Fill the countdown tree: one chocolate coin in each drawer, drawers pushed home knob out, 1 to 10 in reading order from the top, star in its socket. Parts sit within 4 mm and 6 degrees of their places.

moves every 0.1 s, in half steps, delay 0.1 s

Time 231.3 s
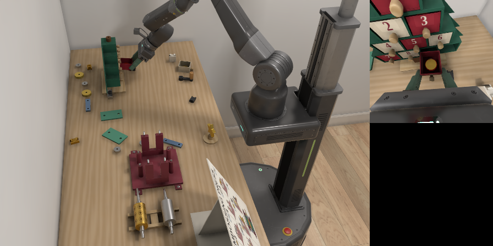C542 R442755635434575494490499600049e521634602

hold
hold
hold
R504498499
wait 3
R498496498
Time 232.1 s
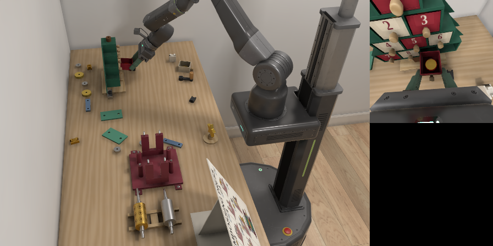C542 R442755635434575494490499600049e521634602

R495496497
R493498494
R495500495
R495500495
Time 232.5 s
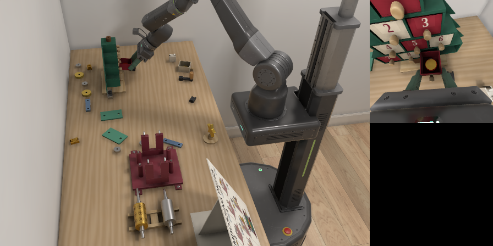C542 R441755635434575494490499600049e520634601

R495500495500500498500
R493498496501498496500
R488496497501496494500
R482494498502494492500
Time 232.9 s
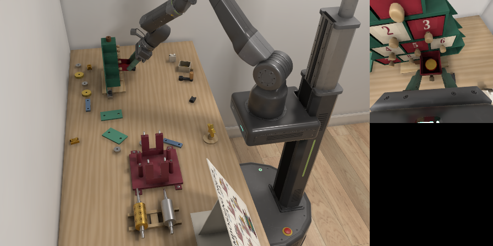C542 R439756634436577494489499599049e519634600

R480492500502492490500
R476492499502492490500
R476494497502492492500
R482496496
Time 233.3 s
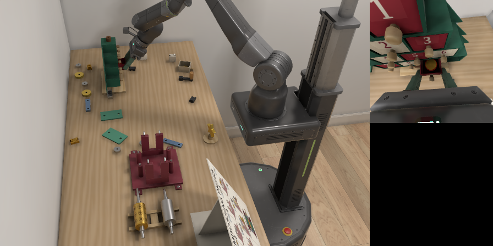C542 R434754634442581491483499599049e516636598

R488496497500498498500
hold
hold
hold
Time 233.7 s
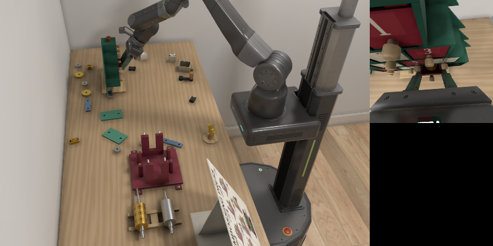C542 R432754634444582490482499598049e514638598

R500498498500500500511
hold
R502498498
hold
hold
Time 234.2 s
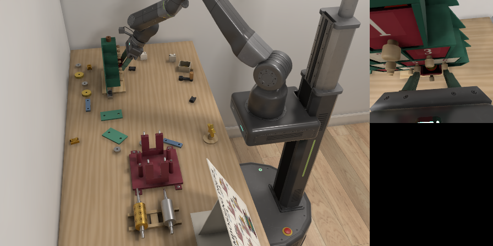C542 R431754634444582490482499598060e514638598

hold
R512500501
R530502505
R535504508
R527504508
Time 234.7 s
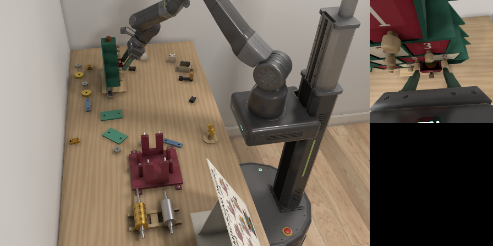C542 R434755634444582490482499598060e515637598

R514504511498500500500
R502502519
R493502521
R485500513
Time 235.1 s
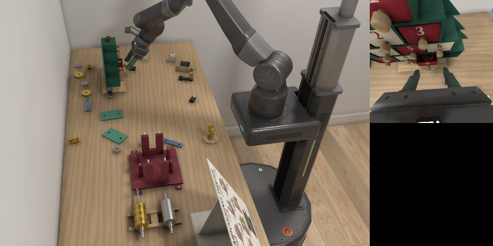C542 R437756637444582490482500598060e516637601

R477498503
R472498496
R473498494
R479496493
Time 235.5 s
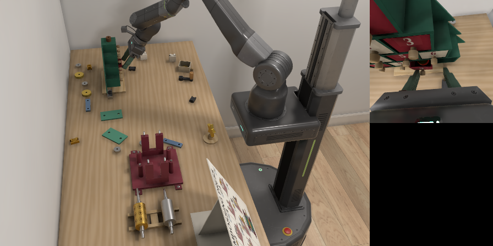C542 R432756639444582489482500598060e514640601

R487496495
hold
hold
R500498500
